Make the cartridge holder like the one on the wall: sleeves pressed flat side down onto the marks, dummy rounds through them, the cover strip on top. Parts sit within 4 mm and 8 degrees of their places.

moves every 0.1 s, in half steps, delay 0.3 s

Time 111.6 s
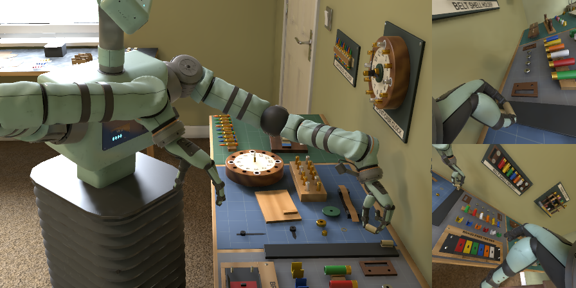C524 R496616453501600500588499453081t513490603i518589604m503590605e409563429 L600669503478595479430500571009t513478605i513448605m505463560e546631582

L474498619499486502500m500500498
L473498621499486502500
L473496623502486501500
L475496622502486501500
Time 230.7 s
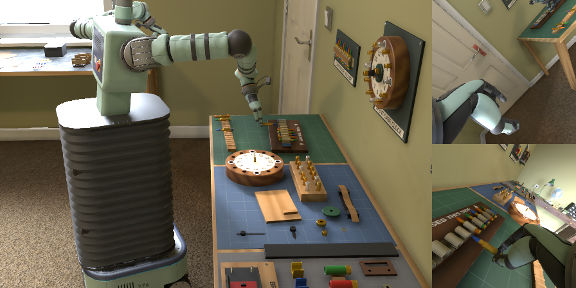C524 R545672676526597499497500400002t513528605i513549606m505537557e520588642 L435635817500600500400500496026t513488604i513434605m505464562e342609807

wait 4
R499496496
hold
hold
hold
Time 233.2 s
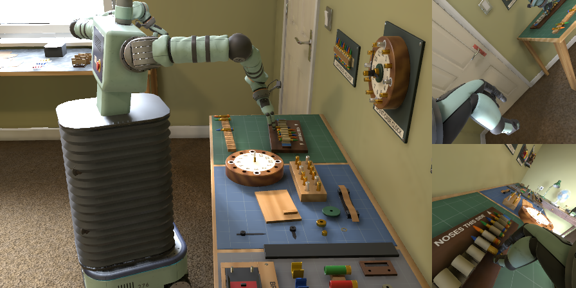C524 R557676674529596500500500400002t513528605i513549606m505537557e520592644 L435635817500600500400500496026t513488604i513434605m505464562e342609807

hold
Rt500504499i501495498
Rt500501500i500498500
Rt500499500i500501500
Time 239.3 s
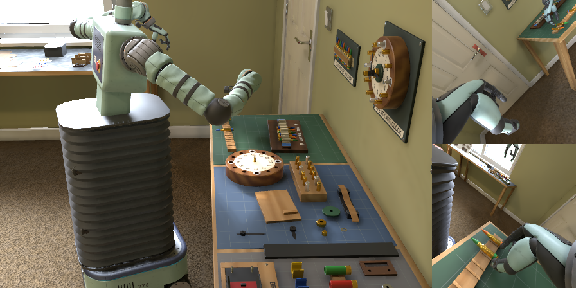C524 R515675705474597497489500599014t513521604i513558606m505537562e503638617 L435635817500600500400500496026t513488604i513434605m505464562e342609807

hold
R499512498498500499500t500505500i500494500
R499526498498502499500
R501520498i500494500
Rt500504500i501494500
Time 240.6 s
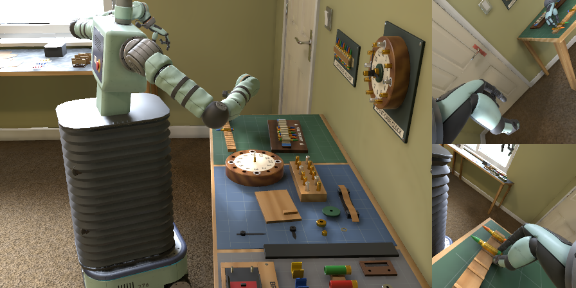C524 R515679705474597498492500600003t513527605i513549607m505537562e501641616 L435635817500600500400500496026t513488604i513434605m505464562e342609807

R499480496500492500500
R501462496500478500500
R505460495500458500500
R511470491500440500500
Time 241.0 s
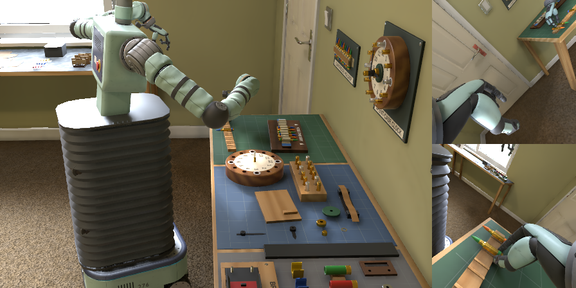C524 R515679705474597498492500600002t512528604i513548606m505537559e501641616 L435635817500600500400500496026t513488604i513434605m505464562e342609807

R518478486499430502500
R521482483499428502500
R522484481500430500500
R522488479501430498500
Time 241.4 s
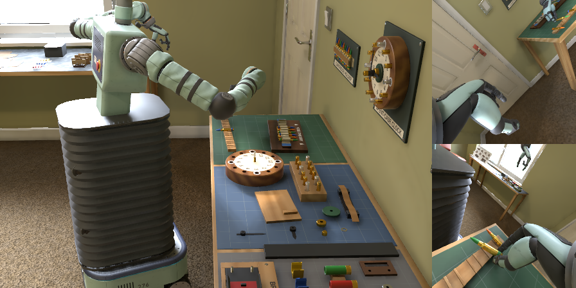C524 R516672703476597490462500592002t512527605i513548606m505537558e508633621 L435634817500600500400500496026t513488604i513434605m505464562e342609807

R522492479501430498500
R522494479500430500500
R524494480500428500500
R522496479501428498500
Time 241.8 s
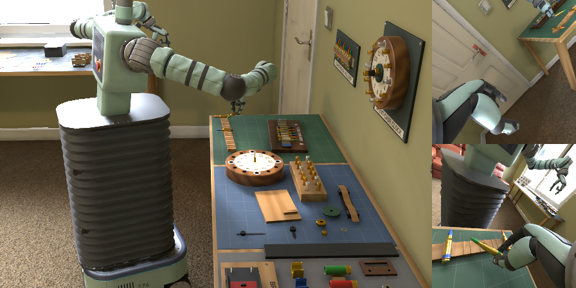C524 R522670699484597479419500559002t512527605i513548606m505537558e516621633 L435635817500600500400500496026t513488604i513434605m505464562e342609807

R522496479499430498500
R523496477499428498500
R521498477500428500500t502507499
R521500477500430500500
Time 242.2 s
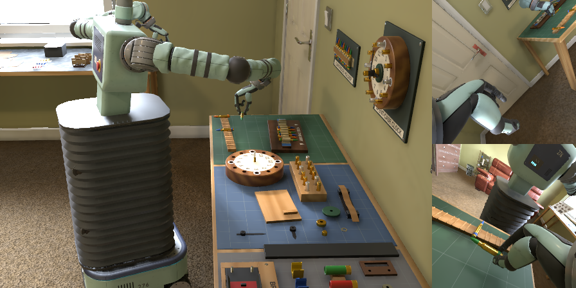C524 R528669694499597474400500503003t512527605i513548606m505537558e520607648 L435635817500600500400500496026t513488604i513434605m505464562e342609807

R523500475501428498500
R523498475500428500500
R523498477500430500500
R523500477500430500500e500478492
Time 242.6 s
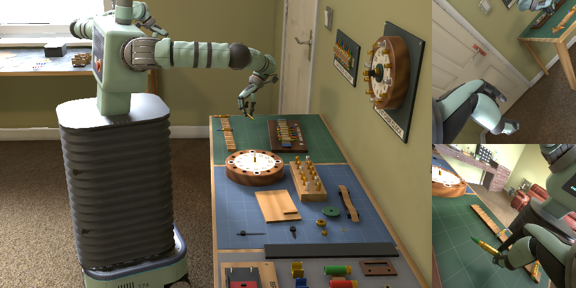C524 R533669690511597476410500457002t513527605i513548606m505537558e520600653 L435635817500600500400500496026t513488604i513434605m505464562e342609807

R523502475500430500500
R523502475500430500500
R518508478500436500500
R515512481501446498500
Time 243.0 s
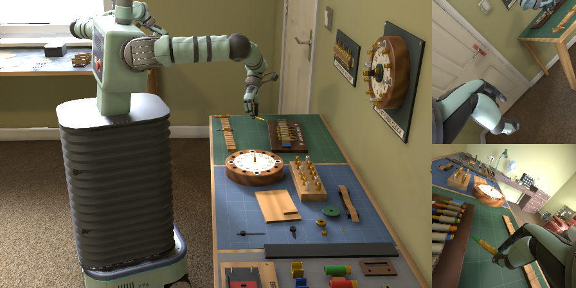C524 R539669685521597486446500416002t513528605i513548606m505537558e520594653 L435635817500600500400500496026t513488604i513434605m505464562e342609807

R509508488501468498500
R501502496500490500500
hold
hold
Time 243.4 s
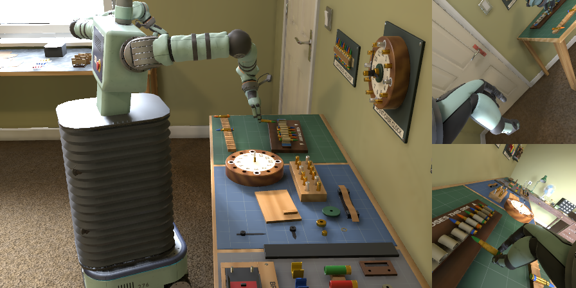C524 R544671681526597498492500400002t513528605i513548606m505537558e520589648 L435635817500600500400500496026t513488604i513434605m505464562e342609807

hold
hold
hold
R500504492500496500500t500507498
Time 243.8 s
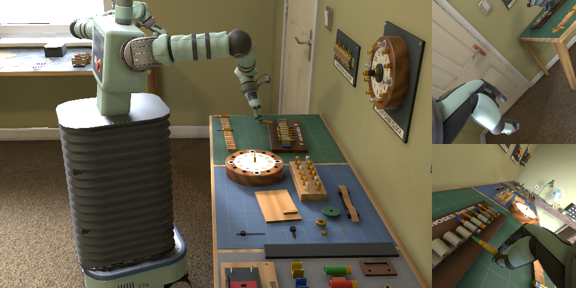C524 R544672681526597499497499400002t513528605i513548606m505537558e520589647 L435635817500600500400500496026t513488604i513434605m505464562e342609807

R504510486502494501500
R509510488502496499500
R514508495501498498500
R519504499
R521500499501500496500
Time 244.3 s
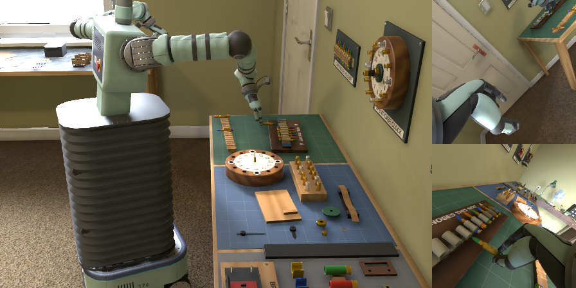C524 R545674680526597500499500400002t513528605i513548606m505537558e520590646 L435635817500600500400500496026t513488604i513434605m505464562e342609807

R521500498
R519500497499500496500
R517500498
R517498498501500496500
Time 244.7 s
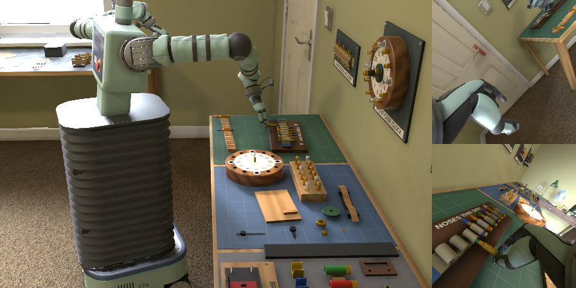C524 R550675680528596500500500400002t513528605i513548606m505537558e520591647 L435635817500600500400500496026t513488604i513434605m505464562e342609807

R517498498
R519498499501500496500
R517498498
R511498497
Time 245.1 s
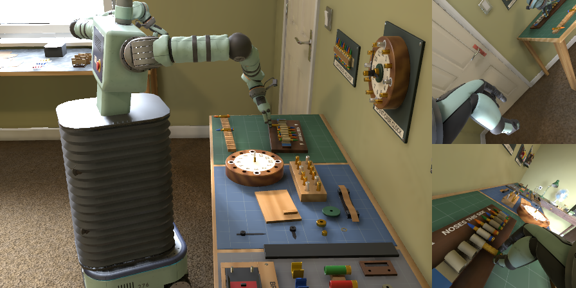C524 R554675680530595500500500400002t513528605i513548606m505537558e520592648 L435635817500600500400500496026t513488604i513434605m505464562e342609807

hold
hold
hold
Rt500503499i500497499
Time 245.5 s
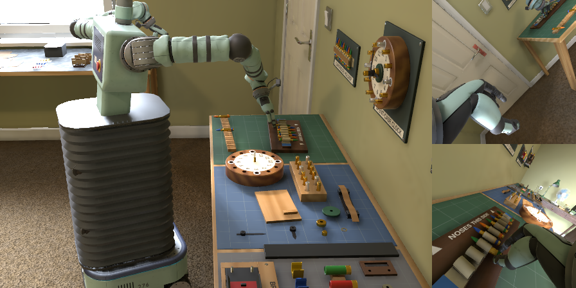C524 R557676680531595500500500400002t513528605i513548606m505537558e520593648 L435635817500600500400500496026t513488604i513434605m505464562e342609807

Rt501500500i500499500
Rt500499500i500501500
Rt500498500i500502500
Rt500498500i500502500
Rt500497500i500503500
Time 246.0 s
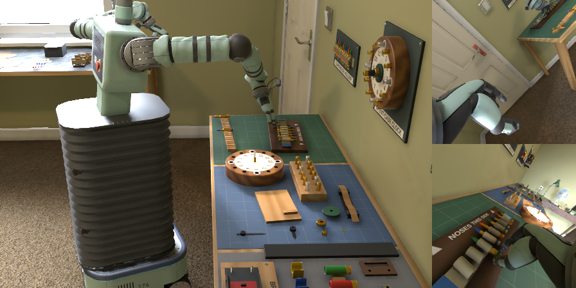C524 R557676680531595500500500400004t513527605i513549606m505537558e520593648 L435635817500600500400500496026t513488604i513434605m505464562e342609807

Rt500493499i499508499m500500502
Rt500495499i499508499
Rt500498499
Rm500500502
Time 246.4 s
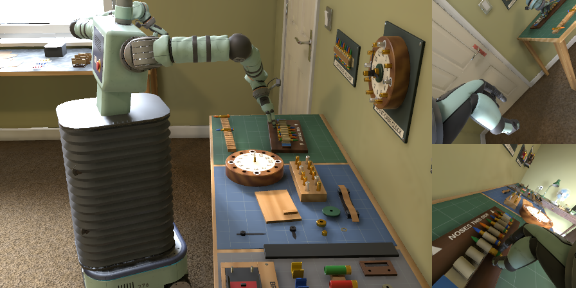C524 R557676680531595500500500400007t513524605i513551606m505537558e520593648 L435635817500600500400500496026t513488604i513434605m505464562e342609807

Ri500501500
Rm500500502
hold
hold
Ri500499500m500500501
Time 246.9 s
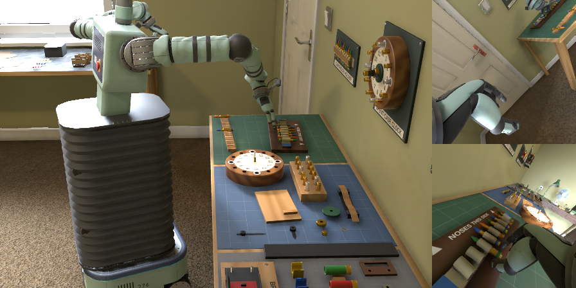C524 R557676680531595500500500400014t513521604i513558605m505537561e520593648 L435635817500600500400500496026t513488604i513434605m505464562e342609807

R496498499
R486498498
R474496497
R474498505
R487502524
R503502528
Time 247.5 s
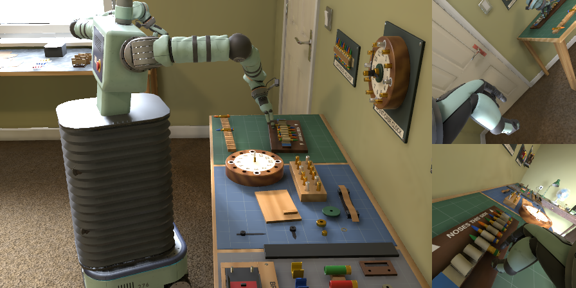C524 R555676680531595500500500400014t513521604i513558605m505536562e520592648 L435635817500600500400500496026t513488604i513434605m505464562e342609807

R513500514
R518498501
R519496497
R515496498
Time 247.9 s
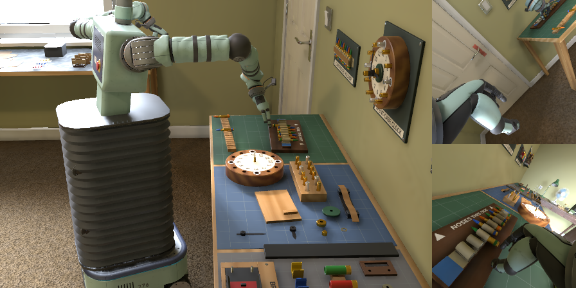C524 R554676684531595500499500400014t513521604i513558605m505536562e520593651 L435635817500600500400500496026t513488604i513434605m505464562e342609807

hold
R502498499
hold
hold
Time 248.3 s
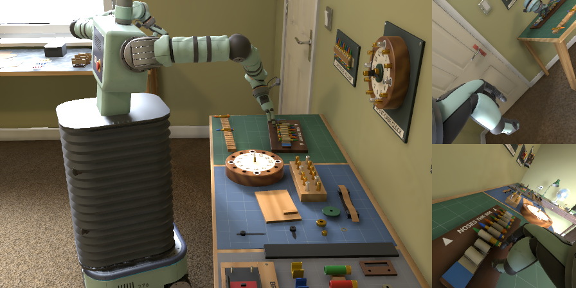C524 R558676684531595500500500400014t513521604i513558605m505536562e520594653 L435635817500600500400500496026t513488604i513434605m505464562e342609807

hold
R495490496
R490484497501498502500
R492474498507498506500
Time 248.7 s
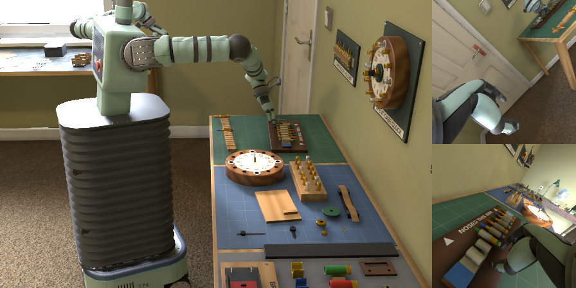C524 R558676685531595500500500400014t513521604i513558605m505536562e520594653 L435635817500600500400500496026t513488604i513434605m505464562e342609807

R503466497514498510500
R528474495517496507500
R553486494516496502500
R570494494510496501500
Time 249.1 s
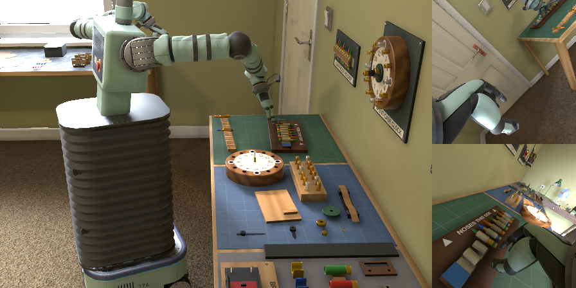C524 R557672685528596504501504400014t513521604i513558605m505536562e520592651 L435635817500600500400500496026t513488604i513434605m505464562e342609807

R575500498
R552506500
R525508499
R507506498501500498500
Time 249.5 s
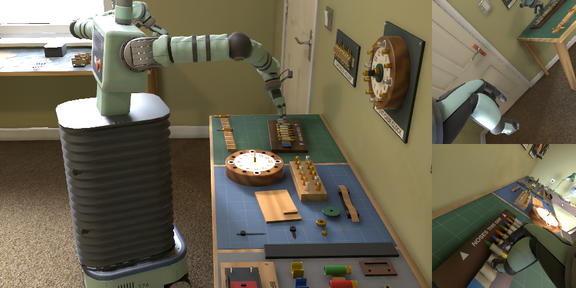C524 R569670684525596514503513401014t513521604i513558605m505536562e520591647 L435634817500600500400500496026t513488604i513434605m505464562e342609807

R499506498
R495502496
R492498498
R490498497
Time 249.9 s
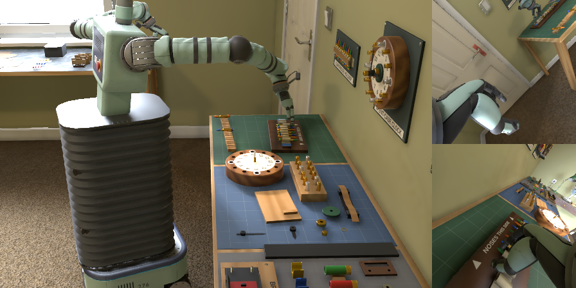C524 R575672684526596514503513401014t513521604i513558605m505536562e520595650 L435635817500600500400500496026t513488604i513434605m505464562e342609807

R488498497
R486498496
R488498497
R490498497
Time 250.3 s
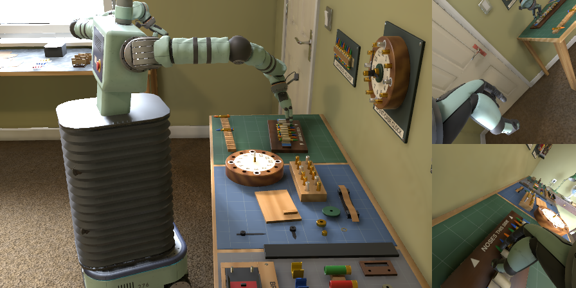C524 R573672684526596514503513401014t513521604i513558605m505536562e520595650 L435635817500600500400500496026t513488604i513434605m505464562e342609807

R490496497
hold
R497498497
hold
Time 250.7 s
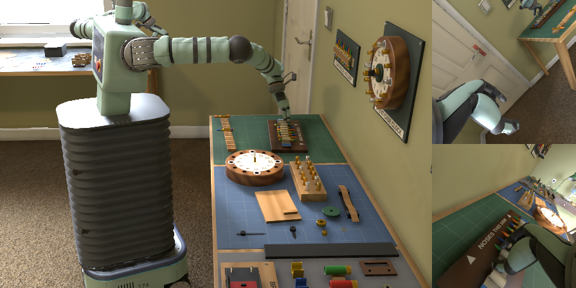C524 R571672684526596514503513401014t513521604i513557605m505536562e520594649 L435635817500600500400500496026t513488604i513434605m505464562e342609807

hold
R501494496
R505492497
R500488500494502500500
R493482502487504501500
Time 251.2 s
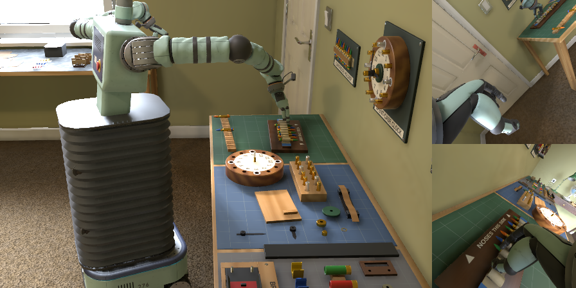C524 R571672684526596514503513401014t513521604i513557605m505536562e520594648 L435635817500600500400500496026t513488604i513434605m505464562e342609807

R481486501490502499500
R471494498e500498494
R476498498
R486500496
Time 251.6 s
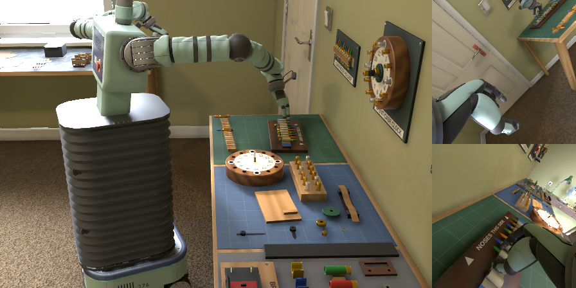C524 R571670684526596509502509400014t513521604i513557605m505536562e520593651 L435635817500600500400500496026t513488604i513434605m505464562e342609807

R494500498
hold
hold
hold
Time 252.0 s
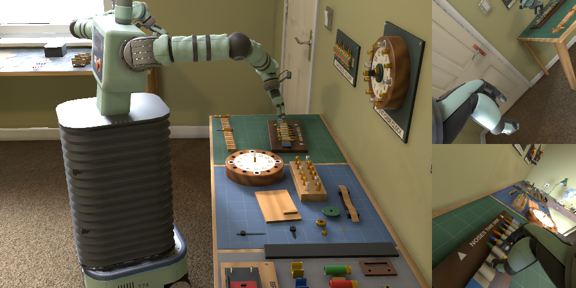C524 R566670684526596507502507400014t513521604i513557605m505536562e520592650 L435634817500600500400500496026t513488604i513434605m505464562e342608807

hold
R499504496
R499510498
R499510498
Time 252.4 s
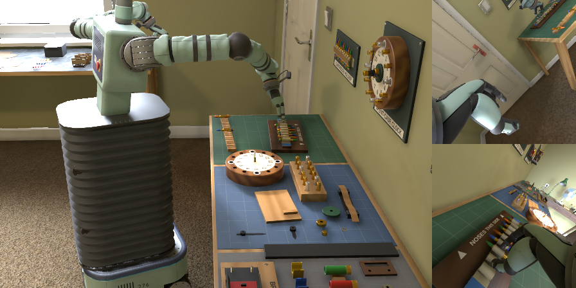C524 R566670685526596507502507400014t513521604i513557605m505536562e520592650 L435635817500600500400500496026t513488604i513434605m505464562e342608807

R499506498
R499504498
hold
Ri500501500
